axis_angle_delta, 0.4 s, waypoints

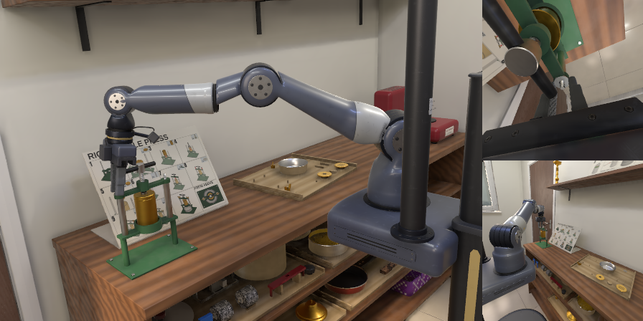R 535 528 220, 4 19 -98, -99 14 -2, 22. Base. Camera -468 1009 597, 71 -64 -29, -68 -73 -7

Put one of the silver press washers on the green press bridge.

position: 0.0 0.0 0.0; gripper: 3.7
base: 0.0 0.0 0.0
